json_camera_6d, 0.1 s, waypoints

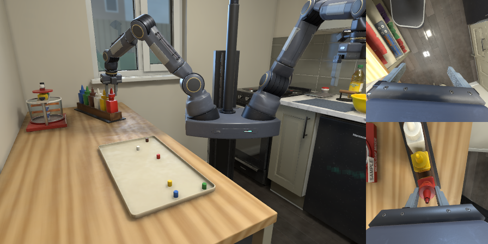R -426 -166 1327, -15 87 47, 79 -19 59, 40. L 553 -129 726, 0 96 29, 100 0 0, 110. Base. Camera 395, 0 -96 -29
{"right": {"position": [-0.426, -0.166, 1.327], "rotation": [-0.600, -0.455, 0.658, 0.787, -0.185, 0.589], "gripper": 0.040}, "left": {"position": [0.553, -0.129, 0.726], "rotation": [0.002, -0.295, 0.956, 1.000, 0.000, -0.002], "gripper": 0.110}, "base": [0.000, 0.000, 0.000]}

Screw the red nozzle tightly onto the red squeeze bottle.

{"right": {"position": [-0.428, -0.163, 1.329], "rotation": [-0.600, -0.457, 0.657, 0.787, -0.186, 0.589], "gripper": 0.031}, "left": {"position": [0.553, -0.129, 0.726], "rotation": [0.002, -0.295, 0.956, 1.000, 0.001, -0.001], "gripper": 0.110}, "base": [0.000, 0.000, 0.000]}
